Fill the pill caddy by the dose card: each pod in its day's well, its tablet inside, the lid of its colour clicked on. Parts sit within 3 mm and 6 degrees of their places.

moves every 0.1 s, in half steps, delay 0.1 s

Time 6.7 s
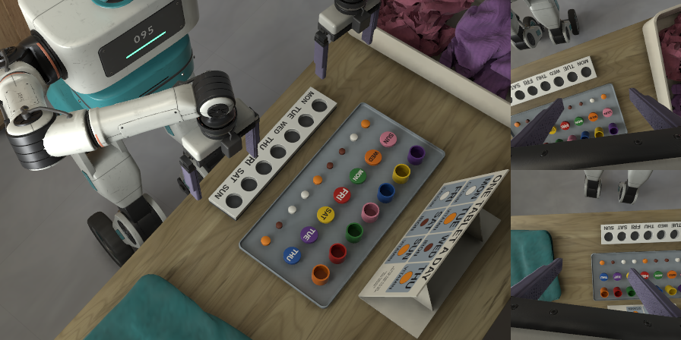C561 R475823423500600500576500565128e402768411 L538838502500600500576500565128e524764576

hold
B499500496
B498500487
B495500473
R498500499 B493500460
L498500499 B491500449
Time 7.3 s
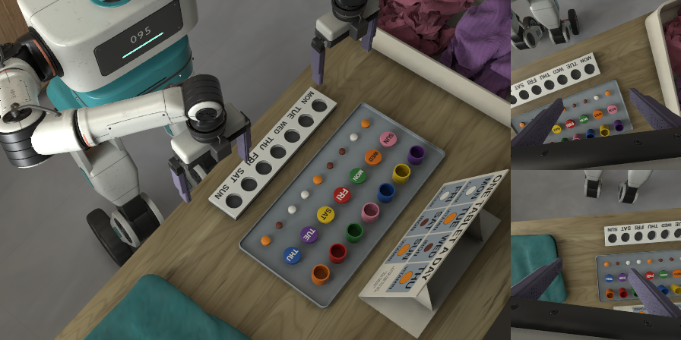C561 R465823419500600500582500558128e393768413 L534838492500600500581500558128e527764569

R498500499 L499500497 B490501439
R498500499 L499500497 B488501432
B487501428
B487501426
B487501426
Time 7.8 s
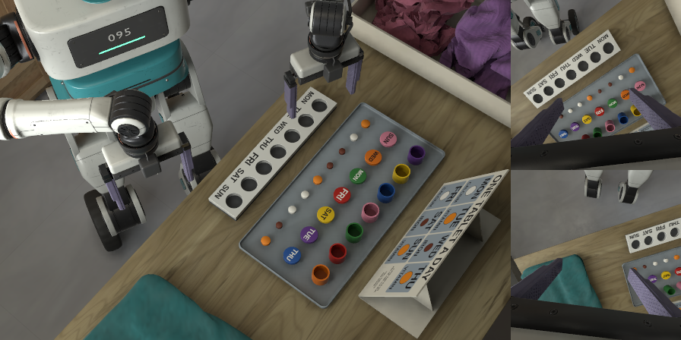C561 R432823414500600500594500534128e362768426 L518838466500600500594500535128e531764542

R500500500 B488501429
B489501435
B490500444
B492500454
R502500501 B494500465
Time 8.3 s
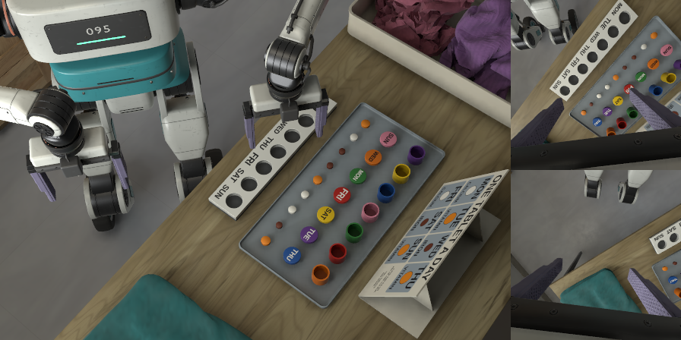C561 R405823416500600500599500513128e339768444 L501838448500600500599500514128e530764518

R503500499 L502500501 B496500478
B499500491
R503500499 L502500501
hold
hold
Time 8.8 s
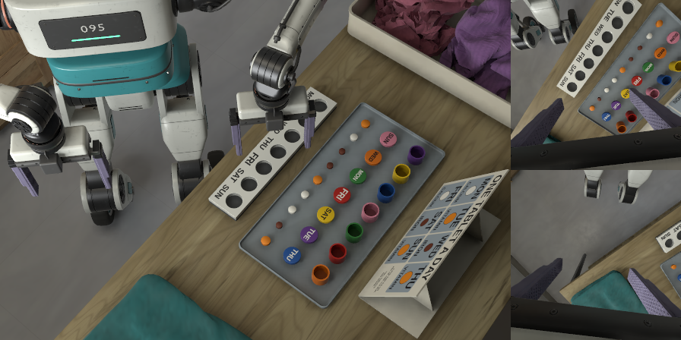C561 R403823416500600500599500511128e336768448 L499838446500600500599500511128e529764515

hold
hold
L503500499
L510498499
L520496499497498501500
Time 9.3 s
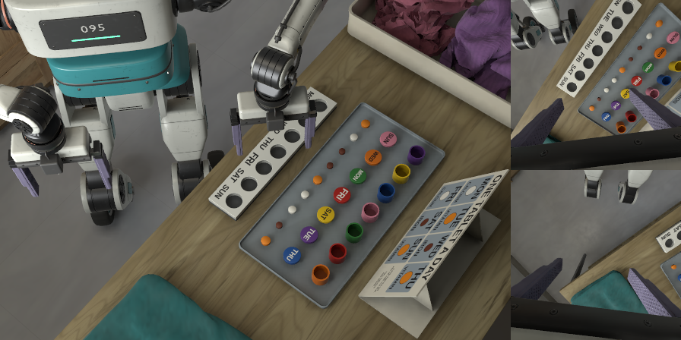C561 R403823416500600500599500511128e336768448 L500837446500600500599500511128e530765515

L530494498494496501500e507506519
L539494500494494501500e506504523
L546492500494494501500e508508527
L555492501493494503500e513516531
L561494502493494503500e515520534
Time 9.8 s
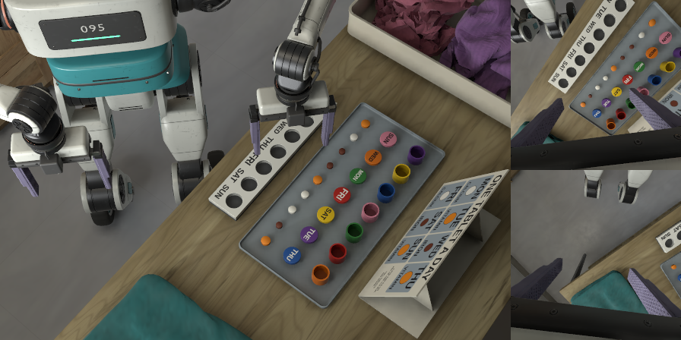C561 R403823416500600500599500511128e336768448 L513835446498600494599503516128e533768522

L566498506493492503500e514524536
L570502511492494504500e515530539
L572508512492494504500e517536540
L570516514492496504500e517540536
L567524516493498507500e517546533
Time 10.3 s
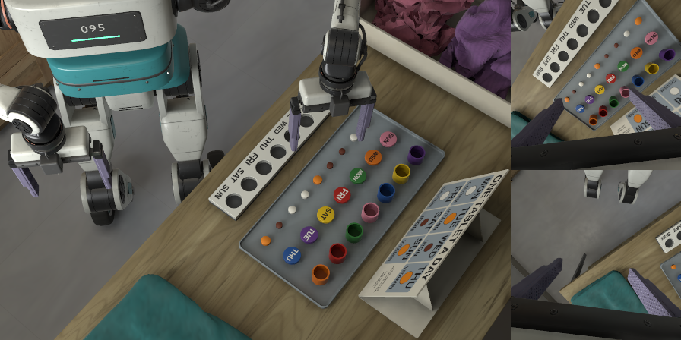C561 R403823417500600500599500511128e336768448 L532838449493599486597510520128e537777533

L562530515494500508500
L554540512494502508500
L548548508497504508500e514558512
L537554503497508508500e513558499
L526560498497512508500e512562493
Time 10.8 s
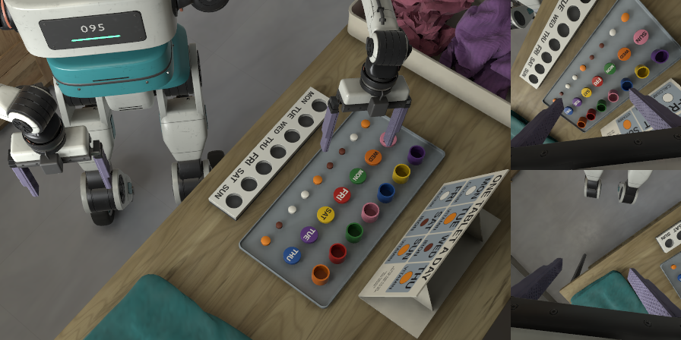C561 R403823416500600500599500511128e336768448 L544850451483597482597520515128e541793537

L516562491497514508500e511562483
L507560483498518506500e508556474
L498560477499522504500e505552465
Re500500500 L491556470501526503500e503546456
L487548465500528500500e499540451
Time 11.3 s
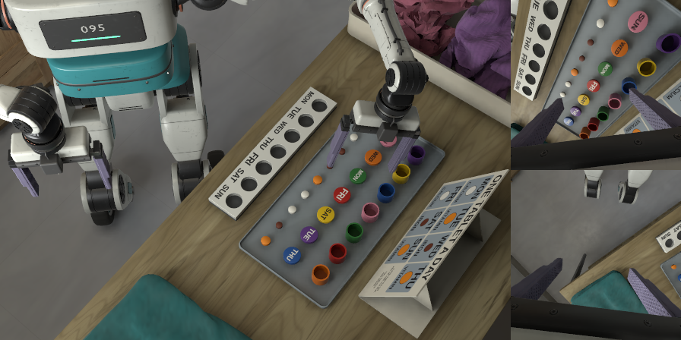C561 R403823417500600500599500511128e336768448 L545865446474595485597526496128e543807530

L483540457499532497500e499532441
L481536456502530494500e496520442
L486524457499530490500e495506443
L487516458499530490500e492504444
L489508459501530488500e490498447
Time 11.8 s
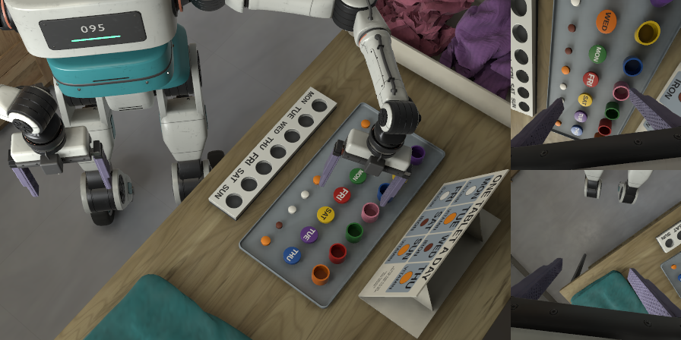C561 R403823417500600500599500511128e336768448 L540873434477597493592520467128e542813513

L495500461502528487500e488490449
L498492463500526486500e489484452
L503488466500522486500e489482459
L506484470501520484500e490476462
L508482474501518484500e489480466
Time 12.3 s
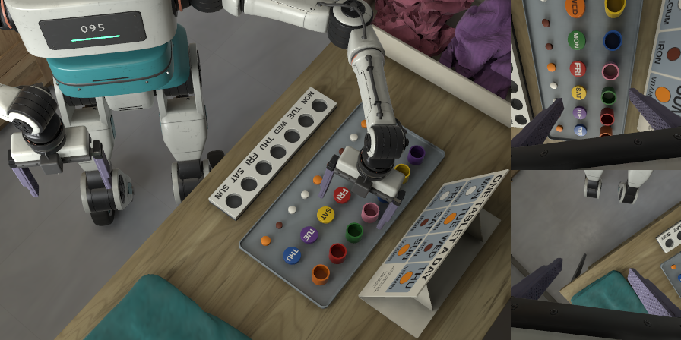C561 R403823417500600500599500511128e336768448 L541871425488599498585510449128e538808501

L508480477500516486500e492482473
Re500498500 L509482480501514488500e491480477
L508482484499512490500e492480483
L508484488501508491500e493488488
L506488492502506494500e494492491
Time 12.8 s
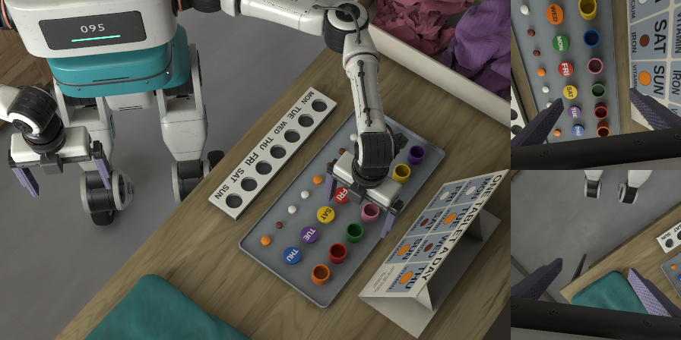C561 R403823416500600500599500510128e336768448 L543865420499600500579501438128e536804495

L503494495e496494495
hold
L500500500498500499500
hold
hold
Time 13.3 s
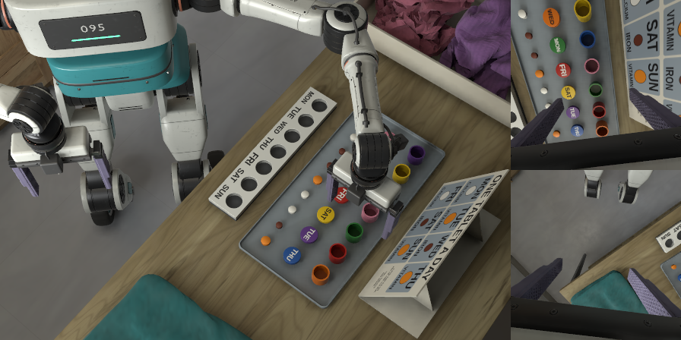C561 R403823417500600500599500511128e336768448 L543865420500600500578500437128e536803495

L499520497500500500460
L498542496500500500460
L497558493502500501460
L497560493
L498548496500500500460
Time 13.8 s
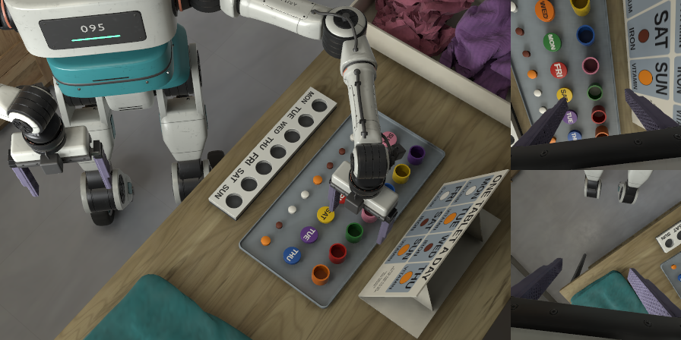C561 R403823416500600500599500511128e336768448 L543876419500600501578501437090e535807493

L498532499498500499464
L498516499
hold
hold
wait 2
L501518498
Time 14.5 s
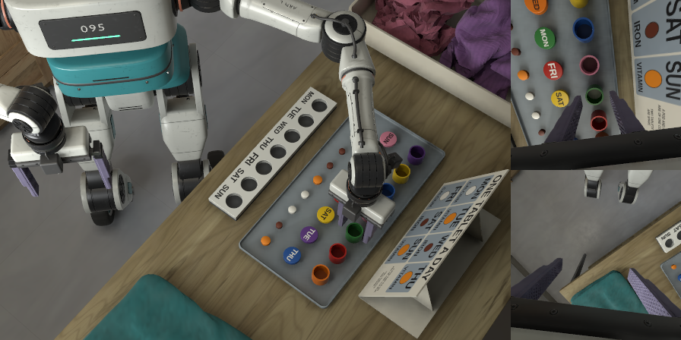C561 R403823417500600500599500511128e336768448 L543880418500600500578500437054e535808493

L501538498
L500540500
L500526500
L500512500
L500504500
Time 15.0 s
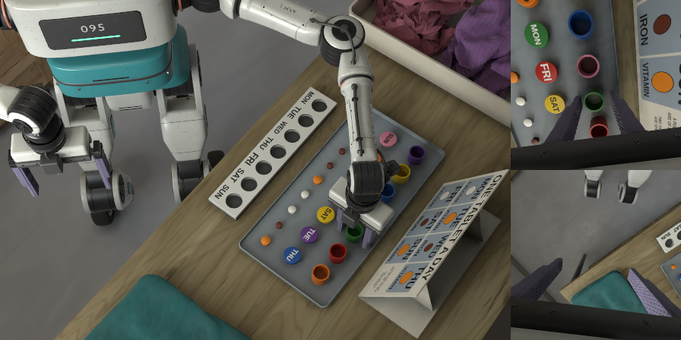C561 R403823417500600500599500511128e336768448 L543888418500600500578500437054e534811492

hold
hold
L500500500500500500460
L500500500500500500460
L500500500500500500460
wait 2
L500500500500500500463
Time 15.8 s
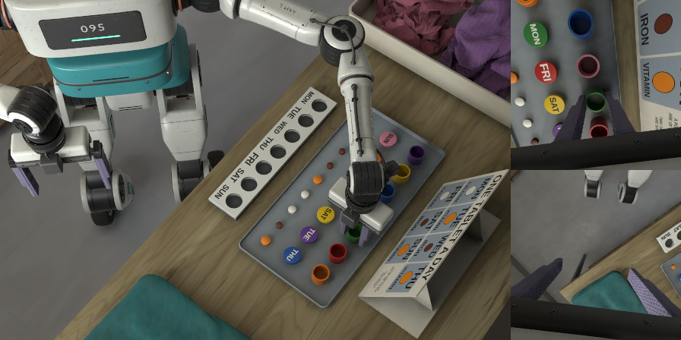C561 R403823417500600500599500511128e336768448 L543888418500600500578500437036e534811492

L500496500
L500472500
L499448504e506476509
L494444537
L486456575
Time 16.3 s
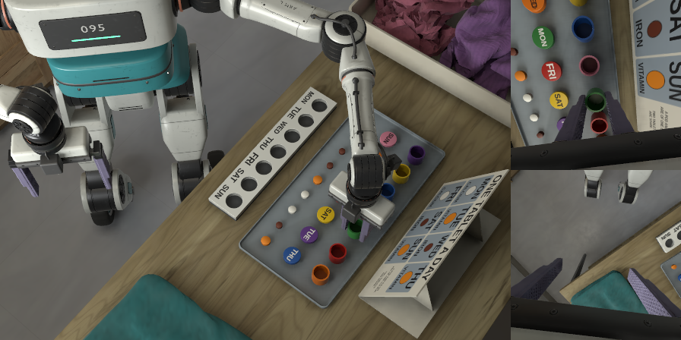C561 R403823416500600500599500510128e336768448 L542878424501600500578499437036e537807496

L484476600
L480492609
L479502614
L479502614
L479500614
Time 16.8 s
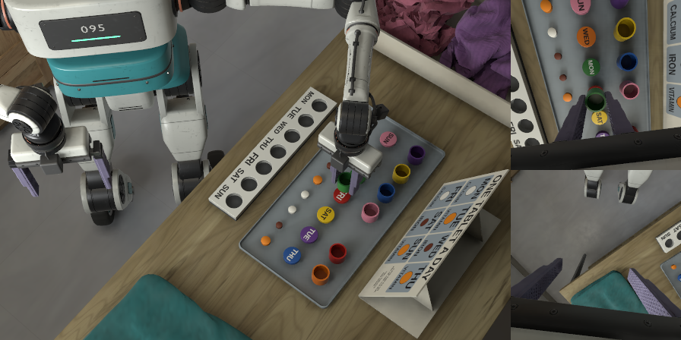C561 R403823416500600500599500511128e336768448 L537876450501600499578499437036e543807525

L479500614
L479502614
L479502611e479502606
Re500502500 L480500612e466506608
L480500612e456502608
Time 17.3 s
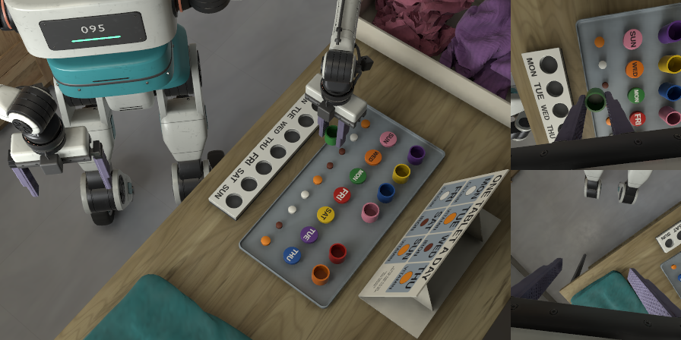C561 R403823416500600500599500511128e336768448 L531876483501600499578499437036e538807556

L480502605e451498602
L482504591e450498589
L489506567e458500563
L494510542e474498538
L497516519e489498517
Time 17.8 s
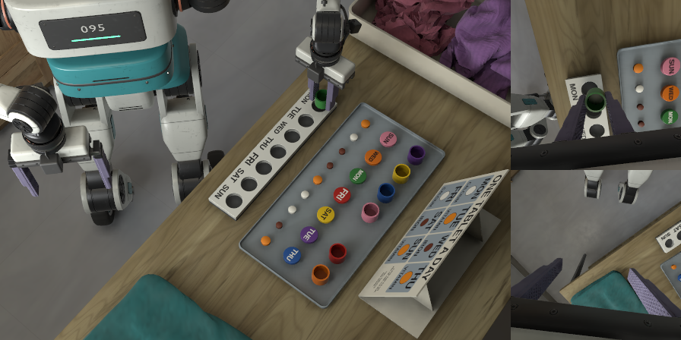C561 R403823417500600500599500511128e336768448 L527877501500600500578500437036e526807577

L498518506e499498504
L501512503e497502501
L500504500
hold
hold
L496500495494500506500
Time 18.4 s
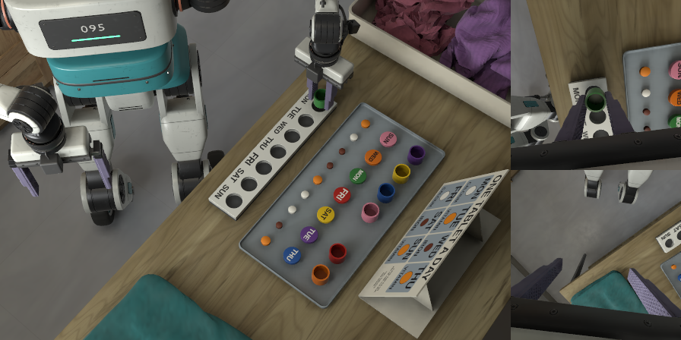C561 R403823416500600500599500511128e336768448 L527880502500600500578500437036e525807577

L493498493489500509500
L493498496491500506500
L498500499496500502500
hold
L500500500
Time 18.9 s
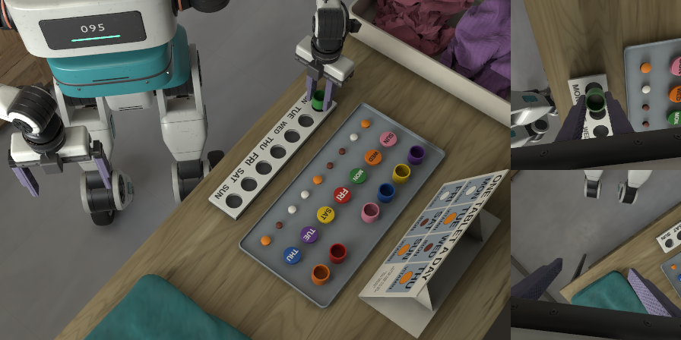C561 R403823416500600500599500511128e336768448 L526880501495600494578500437036e523808580

L500500500501500498500
L501506506509500494500
L501512510514500490500
L502510508510500492500
hold
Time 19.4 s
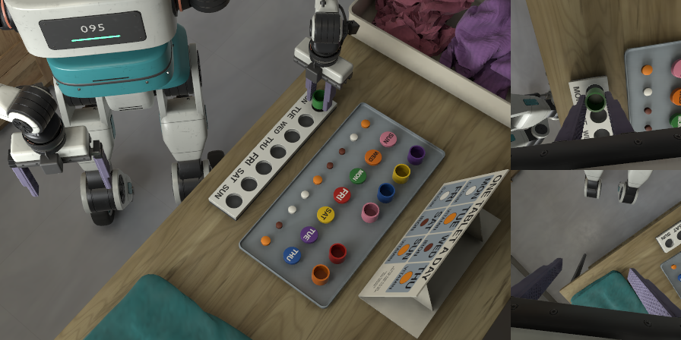C561 R403823416500600500599500511128e336768448 L526882503501600501578500437036e526806577

hold
hold
L500506500
L500512500
L500518500
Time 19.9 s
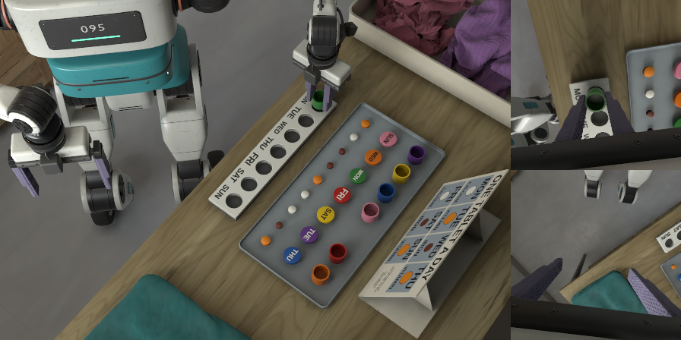C561 R403823417500600500599500511128e336768448 L526883503501600501578500437036e526806576

L500518500
L500510500
hold
L500500500
hold
L500500500500500500518
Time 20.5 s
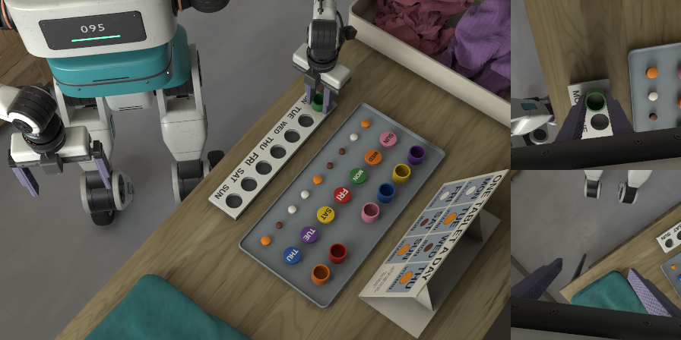C561 R403823416500600500599500511128e336768448 L526885503501600501578500437036e526806576

hold
hold
hold
hold
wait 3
L501474498e500508500
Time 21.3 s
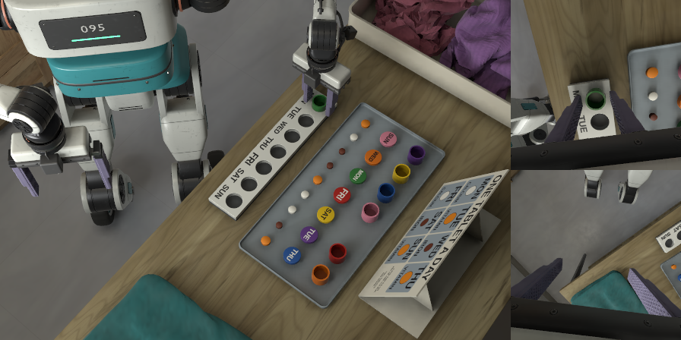C561 R403823416500600500599500511128e336768448 L526885503501600501578500437054e526806576

L509450494
L538456475
L571476456
L588494444
L592502441e540504437
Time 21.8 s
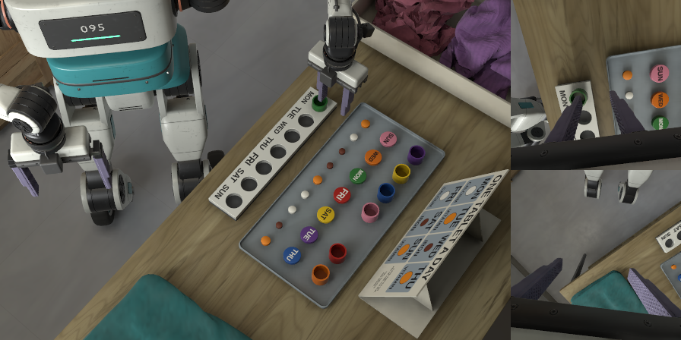C561 R403823416500600500599500511128e336768448 L539877494500600501578501437054e532806568

L593504440498498499500e536506435
L593504440e531502432
L593504440498500499500e529500428
L595504441e525500423
L594502443
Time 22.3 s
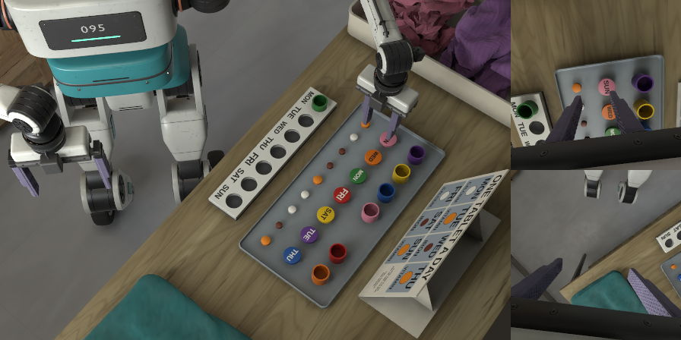C561 R403823417500600500599500511128e336768448 L567878477499600501578502438054e540807548

L588502444
L571502456
L549502470
L527500485
L511500495
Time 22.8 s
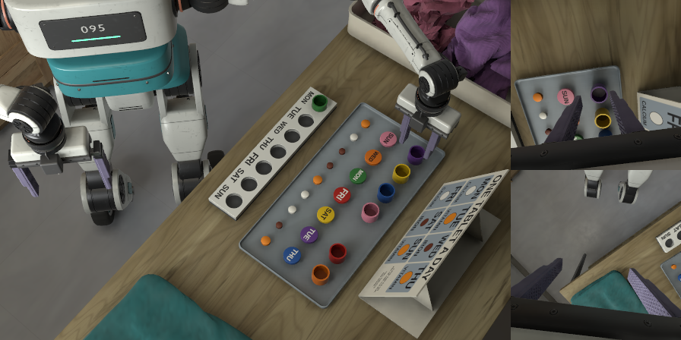C561 R403823416500600500599500511128e336768448 L581878468499600501578501438054e543807532

hold
hold
hold
L502520501
L502536501
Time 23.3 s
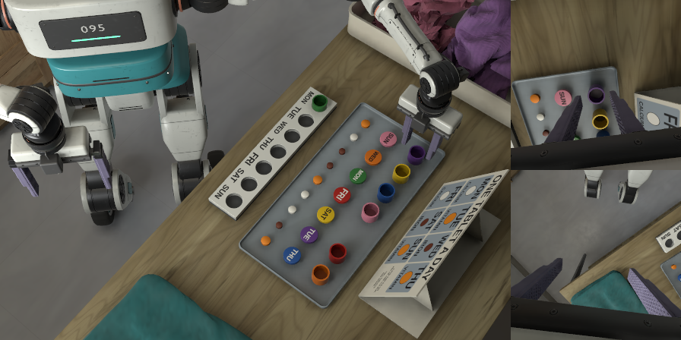C561 R403823417500600500599500511128e336768448 L581881468500600501578500438054e543807532

L501536498
L501526498
L500514500
hold
hold
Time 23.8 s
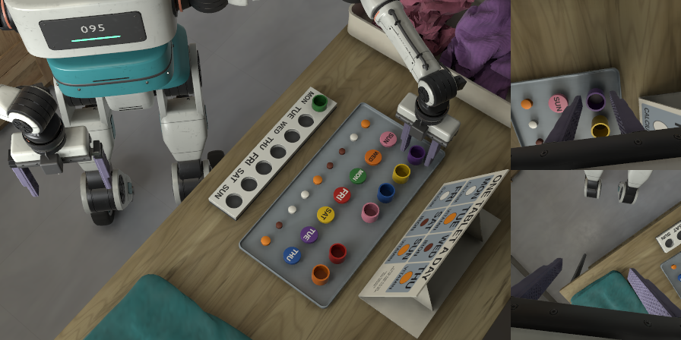C561 R403823417500600500599500511128e336768448 L581885468500600500578500438054e543807532

hold
L500500500500500500460
L500500500500500500460
L500500500500500500460
hold
L500500500500500500463
hold
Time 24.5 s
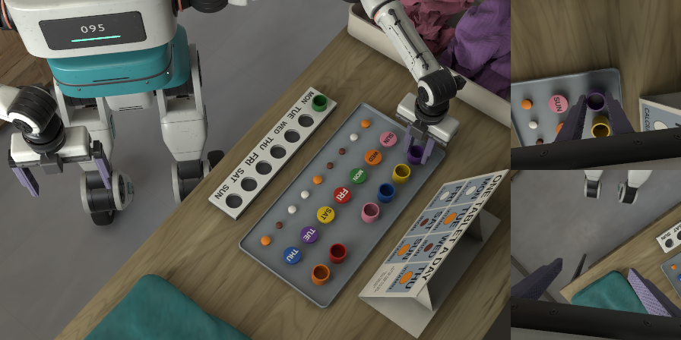C561 R403823416500600500599500511128e336768448 L581885468500600500578500438036e543807532

L500486500
L500462500
L484448506
L452450518
L425464529
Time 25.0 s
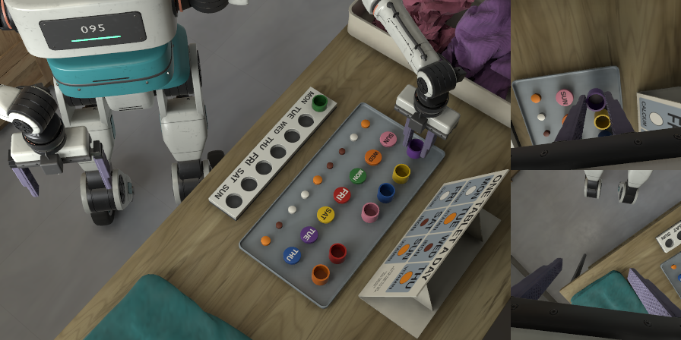C561 R403823416500600500599500511128e336768448 L574875471501600500578499438036e543806537

Re501500498 L409484535e489504567
L401496540
L399500539
L400502541
L398502540
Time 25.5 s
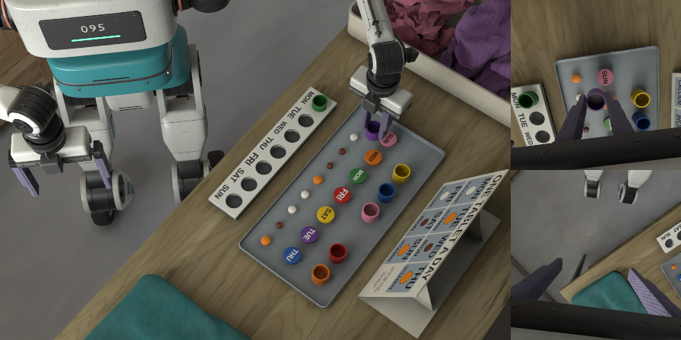C561 R403823417500600500599500511128e336768448 L551874480501600500578499438036e539807554

L398502540e480504547
L398500540e481508543
L405500537
L414502534
L431506528
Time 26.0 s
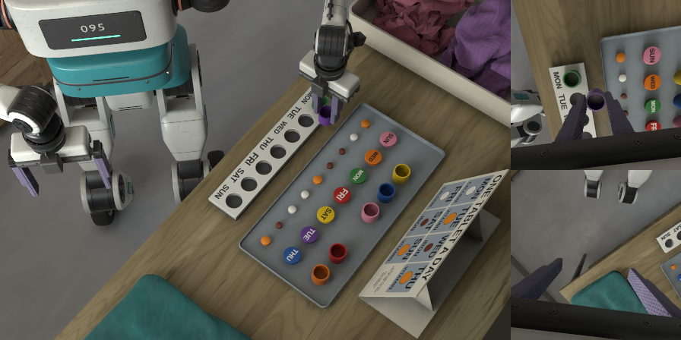C561 R403823417500600500599500511128e336768448 L525874490501600500578499438036e534807565

L452510518501500503500
L474514509
L491518503
L497516501
hold
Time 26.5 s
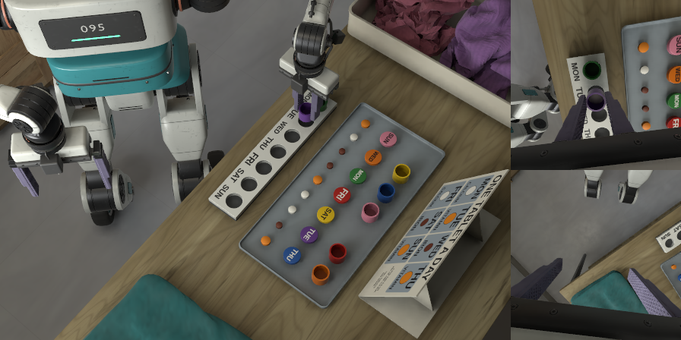C561 R403823416500600500599500511128e336768448 L518878493500600500578500438036e533807566

L500502500
hold
hold
L500510500
L502518501
L502522501e501504503
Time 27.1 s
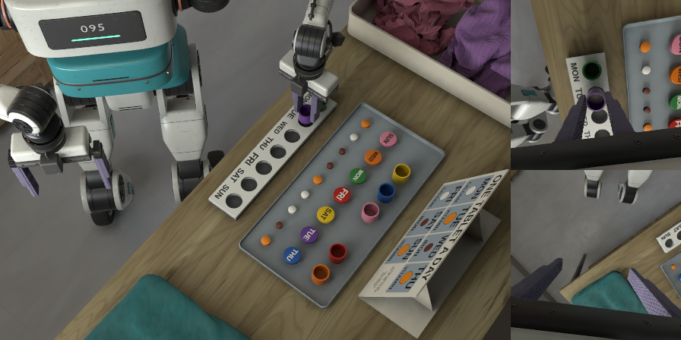C561 R403823416500600500599500511128e335768448 L519880493500600500578500438036e533806566

L500522500e502504501
L500520500e503500499
L500520500e503498499
L500512500
L500504500
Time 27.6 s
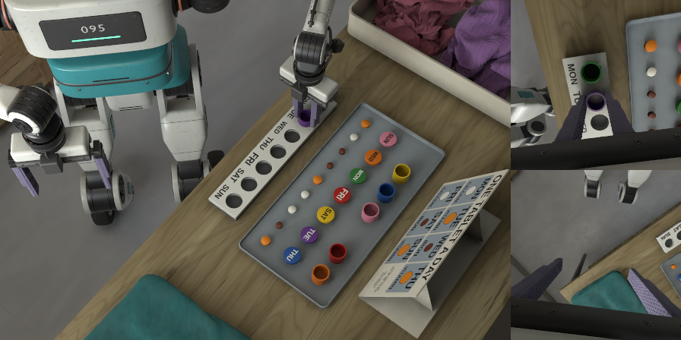C561 R403823417500600500599500511128e336769448 L519885493500600500578500438036e533807566

hold
hold
L500502500500500500518
hold
hold
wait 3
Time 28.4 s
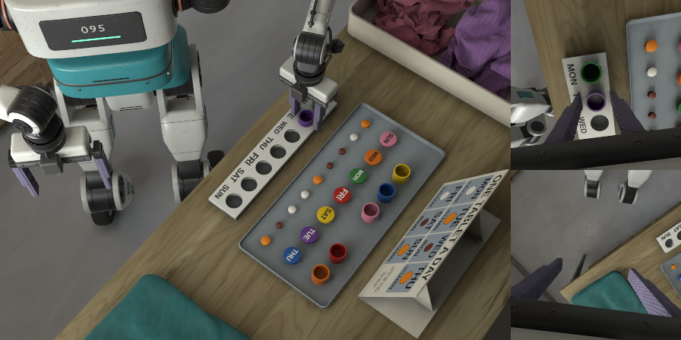C561 R403823416500600500599500511128e336769448 L519885493500600500578500438054e533807566

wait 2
L499476497
L501454488
L503458456
L504474418
L506490398
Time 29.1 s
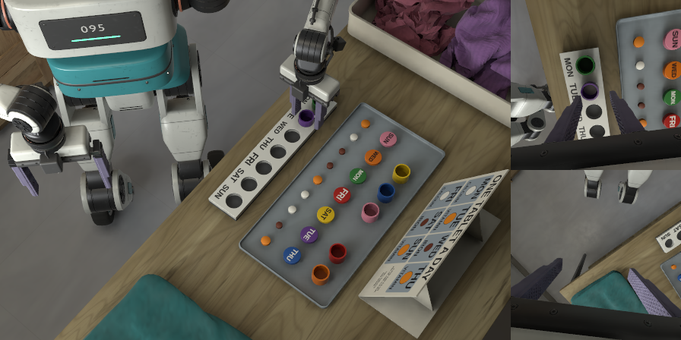C561 R403823417500600500599500511128e336769448 L519877484500600500578500438054e538807556

L504500394
L505504392
L505504392
L506504394e504498397
Re500496500 L508504392e496494401
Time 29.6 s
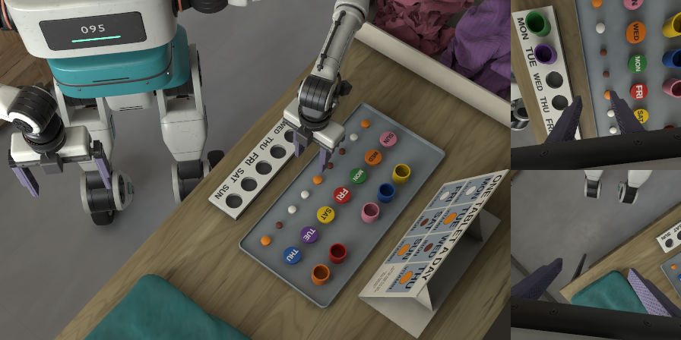C561 R403823416500600500599500511128e336768448 L520877455499600501578501438054e543807526

L508504392e489494401
L508502392
L506502394
L506500394
L508500392
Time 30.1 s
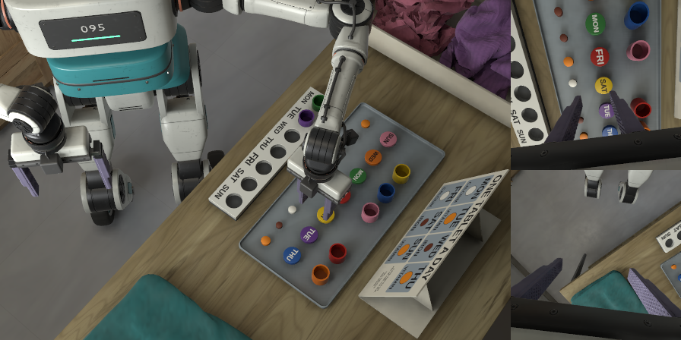C561 R403823417500600500599500511128e336768448 L522878422499600501578501438054e537806498

L508502392
L508502395e444498407
L509500400e435496411
L507498421
L505500446
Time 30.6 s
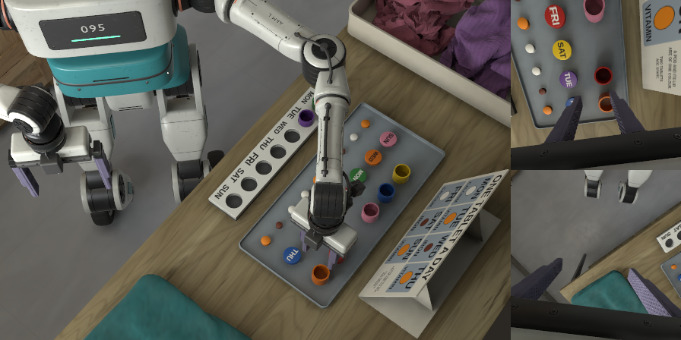C561 R403823416500600500599500510128e336768448 L523878399499600501578502438054e521807473

L507500471
hold
hold
hold
hold
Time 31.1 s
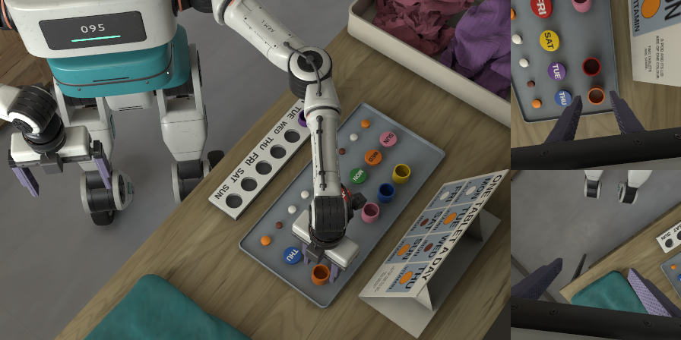C561 R403823417500600500599500511128e336768448 L523878395500600500578500438054e517807470

L498520499
L499538497
L499540497
L500528500
hold
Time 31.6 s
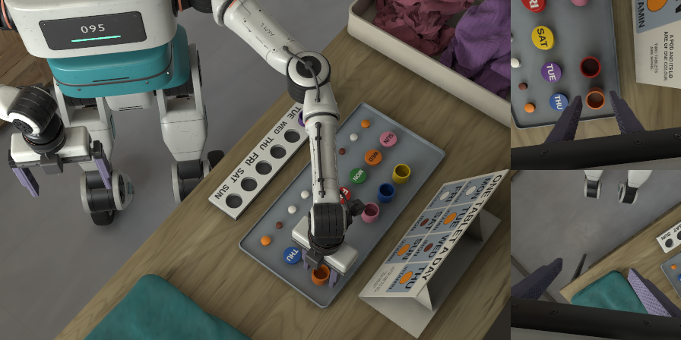C561 R403823416500600500599500511128e336768448 L523885395500600500578500438054e517811469

L500504500
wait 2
L500500500500500500460
L500500500500500500460
L500500500500500500460
L500500500500500500460
